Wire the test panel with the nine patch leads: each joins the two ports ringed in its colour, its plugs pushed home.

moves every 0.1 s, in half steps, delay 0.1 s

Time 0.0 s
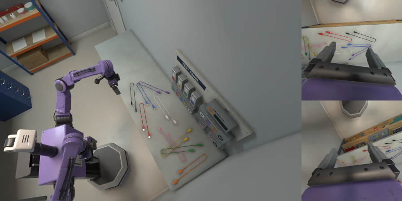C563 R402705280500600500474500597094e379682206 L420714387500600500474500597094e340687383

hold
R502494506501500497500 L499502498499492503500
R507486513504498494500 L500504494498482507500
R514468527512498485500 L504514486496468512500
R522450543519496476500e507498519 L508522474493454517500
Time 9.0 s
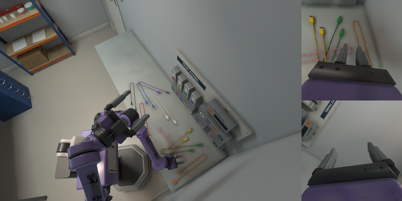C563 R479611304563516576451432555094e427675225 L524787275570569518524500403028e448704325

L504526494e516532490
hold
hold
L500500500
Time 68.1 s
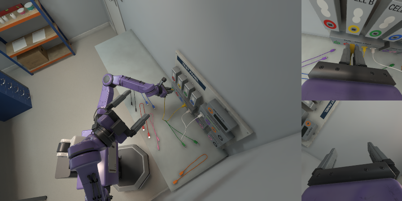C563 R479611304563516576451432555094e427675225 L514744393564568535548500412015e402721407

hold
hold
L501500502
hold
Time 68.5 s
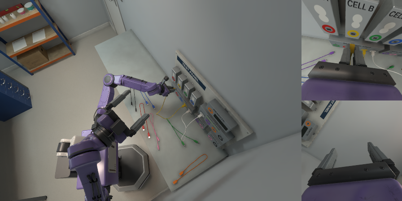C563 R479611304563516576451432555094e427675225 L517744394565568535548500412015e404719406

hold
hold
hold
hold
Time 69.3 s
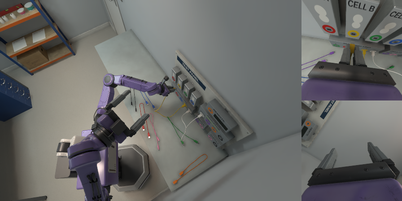C563 R479611304563516576451432555094e427675225 L517744394564568535548500412015e404719406

L513498506
L524498513501500497500
L529498517
L529500515
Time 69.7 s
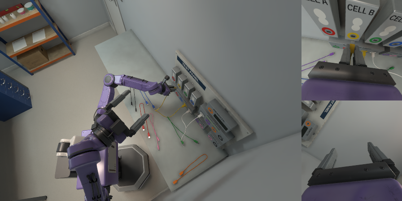C563 R479611304563516576451432555094e427675225 L519744396565568535548500412015e405719406

L523498511
L519500510
L518500509
L518498509
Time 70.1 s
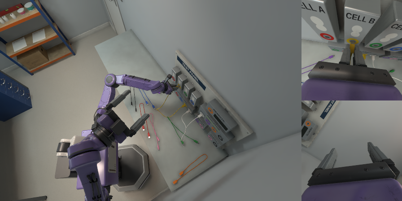C563 R479611304563516576451432555094e427675225 L523744398565567535548500412015e408718405

L520498510
L521500512
L520500510
L523500511
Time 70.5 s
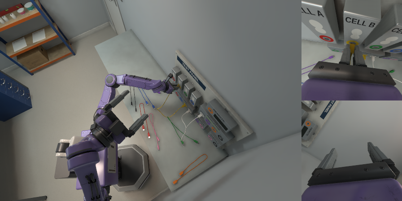C563 R478610304563516576450433555094e427675225 L524744399564569535548500412015e410717404

hold
L521500512
hold
hold
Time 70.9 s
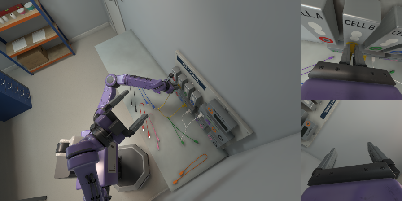C563 R478610304563516576450433555094e427675225 L525744399564569535548500412015e411717403

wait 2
L513500506
L508500504
L503500501
L499500498
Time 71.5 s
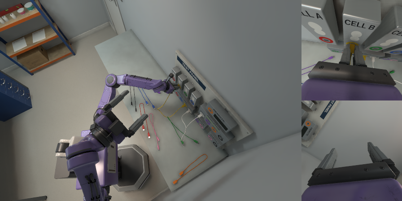C563 R478610304563516576450433555094e427675225 L525744399564568535548500412015e411717403

L497500497501500497500
L496500495
hold
hold
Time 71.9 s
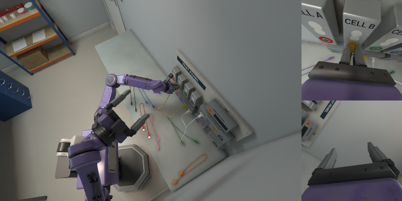C563 R479611305563516576451432555094e427675225 L525744399565567536548500412015e410717404

hold
L499498498500500500500
hold
L497498499
hold
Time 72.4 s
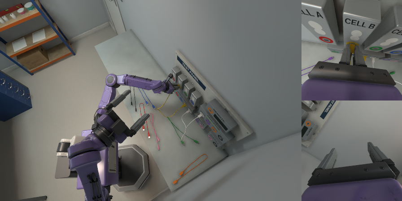C563 R479611304563516576451432555094e427675225 L525744399565567536548500412015e410717404

L500500500
hold
hold
hold
L500500500500500500518
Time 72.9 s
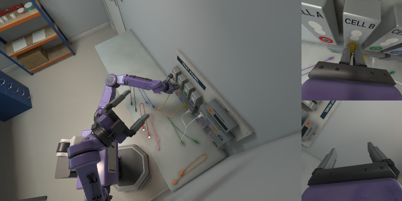C563 R479611304563516576451432555094e427675225 L525744399565567536548500412015e410717404

hold
hold
hold
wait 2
L478486486
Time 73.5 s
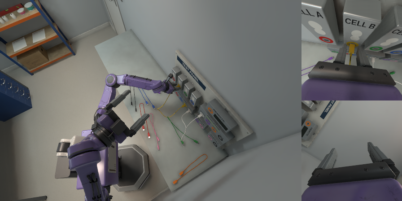C563 R479611304563516576451432555094e427675225 L525744399565567536548500412033e410718404

L457474473
L429456455
L415450439500502500500
L417452408500514500500
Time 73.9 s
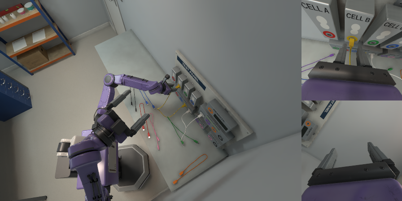C563 R479611305563516576451432555094e427675225 L517739394565567536548500412033e406718405

L430466378501530497500
L453486353501550496500
L471508339502564493517
L484528334502574493500
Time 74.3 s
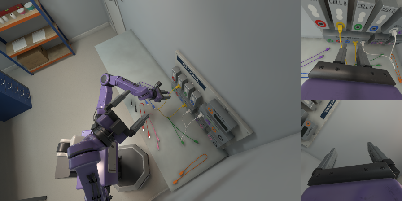C563 R479611304563516576451432555094e427675225 L506734374573565523531499405033e399719407

L489544334501578491500
L488560339499578492500
L488572343497580491500
L484584351495580491500
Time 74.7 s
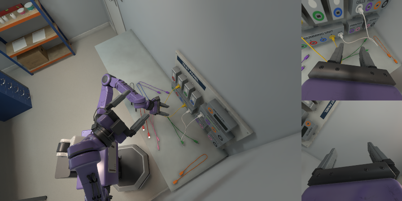C563 R479611304563516576451432555094e427675225 L504742346579561490487501401050e400721408

L481594356495580491500
L478604364493580492500
L477610373493580492500
L481612386491578493500
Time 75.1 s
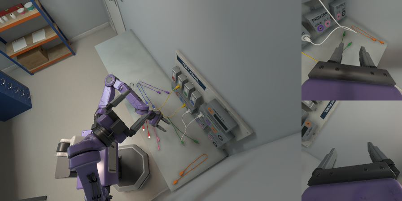C563 R479611305563516576451432555094e427675225 L501758322568557454444500417050e404725408

L486612401491574493500
L514606431492566494500
L543596466492556494500
L573582504492540496500
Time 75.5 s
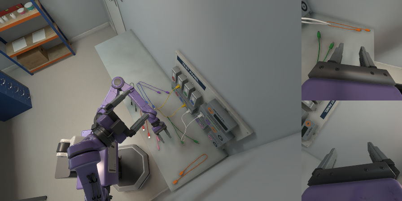C563 R479611304563516576451432555094e427675225 L501776307544553428415500448050e416730405

L595568535
L599554548
L591544547
L571534539
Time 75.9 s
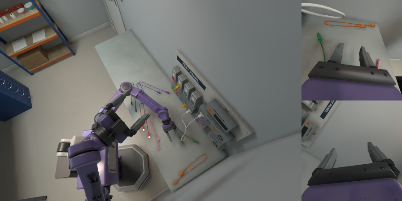C563 R479611305563516576451432555094e427675225 L516788312534550421408499460050e427742401

L553526530
L534516520
hold
hold
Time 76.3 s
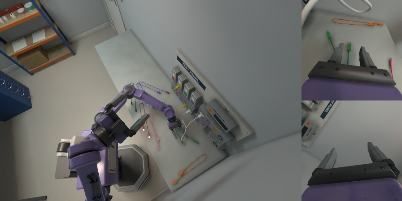C563 R479611304563516576451432555094e427675225 L525792317535550421408499460050e432746397

hold
L509514484499502498479
L519528470
L525546462
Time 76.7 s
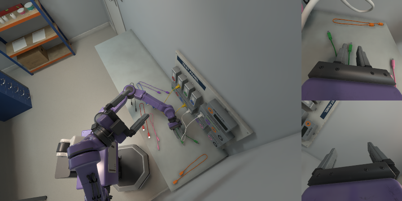C563 R478611305563516576451432555094e427675225 L526793316535550421408500460029e433747396

L525552464500502500500
L516550473
L509540484
L504524492
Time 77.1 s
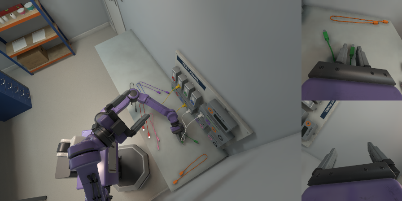C563 R479611304563516576451432555094e427675225 L530801310533550420408500461029e439752391

hold
hold
L500502500502500499471
hold
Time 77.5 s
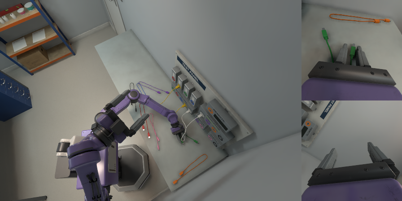C563 R479611305563516576451432555094e427675225 L530803309534550420408500461029e439754390

hold
L500502500500500500500
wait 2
L479482488
L453464474
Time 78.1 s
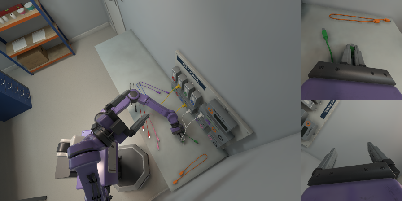C563 R479611304563516576451432555094e427675225 L530803309534550420408500461012e439753390

L421454456
L396462445
L380474442
L375482457498500501500
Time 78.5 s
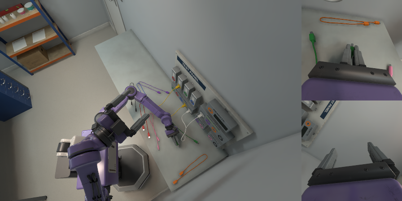C563 R479611304563516576451432555094e427675225 L516797302534550420408501461012e435748395

L385470504489492506500
L397454557481482511500
L413442603474474516500
L422444627475472519500
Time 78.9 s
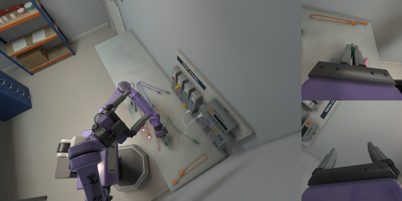C563 R479611304563516576451432555094e427675225 L497791304538546420411495455012e422743403

L431448636480470522500
L437452641483468525500
L441458646487464528500
L442462650488462532500
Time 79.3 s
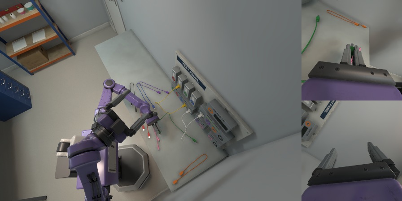C563 R479611305563516576451432555094e427675225 L485782327547542422423478441012e392744412

L445462653487456536500
L448462654483452538500
L454464652477444538500
L460464645470440534500
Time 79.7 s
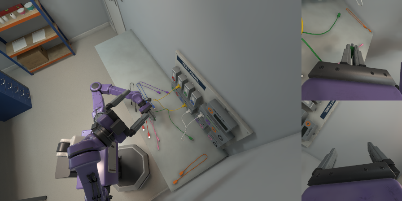C563 R479611305563516576451432555094e427675225 L476776353558546432447459426012e365747408

L468466632461438527500e408506450
L476466619453438518500e421508451
L486470600448440508500e437514454
L494470585444444498500
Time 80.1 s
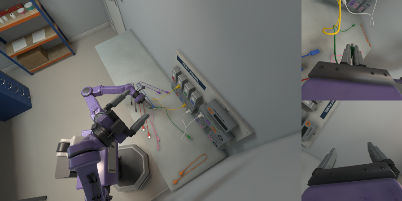C563 R479611304563516576451432555094e427675225 L470770374573541446482435426012e348748399

L502474571442446491500
L507476561440448485500
L515482554439450483500
L522486550440452481500
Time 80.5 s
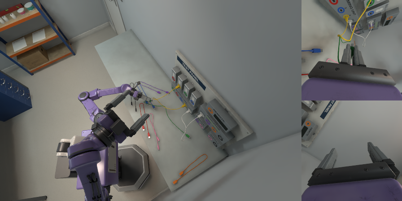C563 R479611305563516576451432555094e427675225 L471765387590520461498413450012e340754392

L534496549439452483500
L548512551440452485500
L571536558447456493500e550556521
L593560565456464501500e578550542
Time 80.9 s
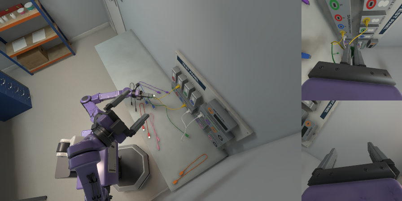C563 R479611304563516576451432555094e427675225 L477765395599501484498401484012e339764388

L609568568473476503500e601546552
L612568565e609546546
L602560555e605544533
L586550546e590540521
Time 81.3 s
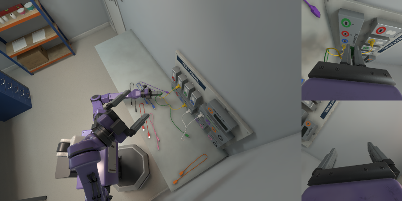C563 R479611305563516576451432555094e427675225 L495776407600499498499400500012e354774395

L566538536e570528513
L547528526
L529516515
hold
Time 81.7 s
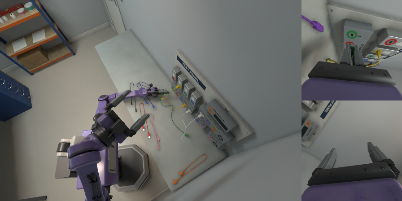C563 R479611305563516576451432555094e427675226 L506783413600500498500400500012e368781398

hold
L500500500500500500500
hold
L501500502
L509500507
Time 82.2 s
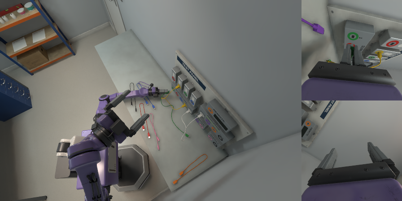C563 R479611304563516576451432555094e427675226 L507784413600500498500400500012e370781398

L519500512500498500500
L524500515
L524500515
L519500512
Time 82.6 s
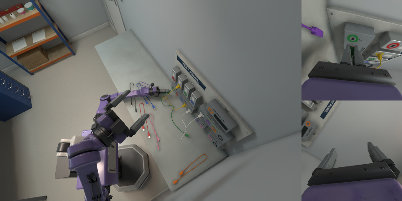C563 R479611304563516576451432555094e427675226 L510784415600500499500400500012e372781399

L517500511
L513500508
L513498508
L510500505
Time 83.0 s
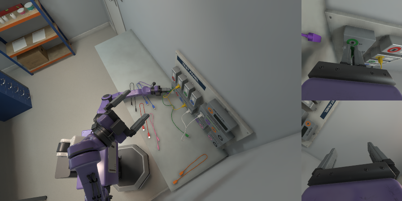C563 R479611305563516576451432555094e427675226 L513784417600500499500400500012e376781399

L508500504
L505500502
hold
hold
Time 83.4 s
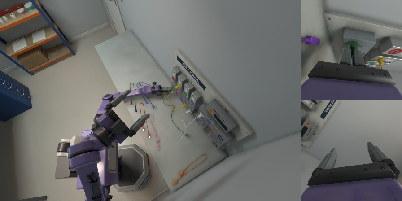C563 R479611304563516576451432555094e427675226 L514784418600500499500400500012e377781400

hold
L506502504
L511502507
L515502507
L516502509
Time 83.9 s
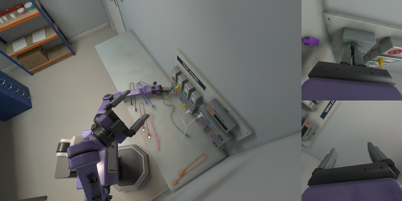C563 R478611304563516576451432555094e427675226 L515783418600500498500400500012e378782400

L516502509
L513502508500498500500
L513502508
hold
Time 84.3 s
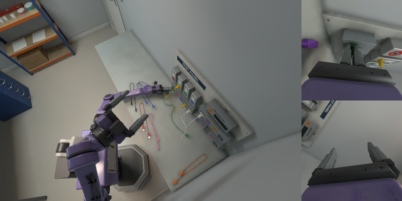C563 R478610304563516576450433555094e427675226 L516783418600500498500400500012e380782400

hold
hold
hold
hold
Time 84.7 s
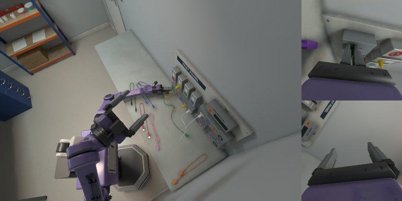C563 R478610304563516576450433555094e427675226 L517783419600500498500400500012e380782400

L506502504
L503502503
L501502502
L498502501
L497502499
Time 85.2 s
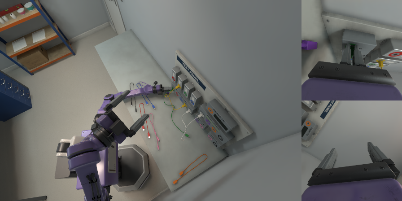C563 R479611304563516576451432555094e427675226 L517783419600500499500400500012e380782400

hold
hold
hold
L497502499500500500521
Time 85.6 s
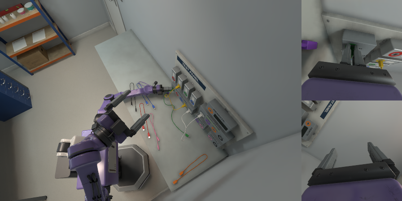C563 R479611304563516576451432555094e427675226 L517783419600499499499400500012e380782400

hold
hold
L500498500
hold
hold
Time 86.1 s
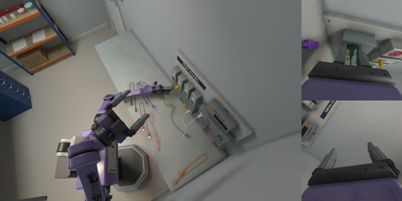C563 R479611305563516576451432555094e427675226 L516784419600499499499400500033e380783399

hold
L481484500
L460468499
L432448498
L412432497
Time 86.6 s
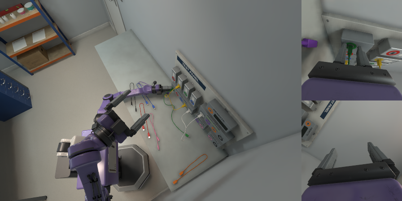C563 R479611305563516576451432555094e427675226 L514782419600500499500400500033e377781400

L395416497
L389406492
L400394482
L422380466502502499500
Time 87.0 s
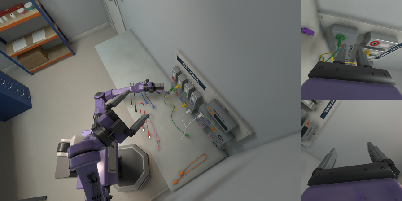C563 R479611305563516576451432555094e427675226 L497769418600500499500400500033e360771400

L452372443515510499500e449400499
L477368423528520501500
L498374403542530500500
L509384393551534501517
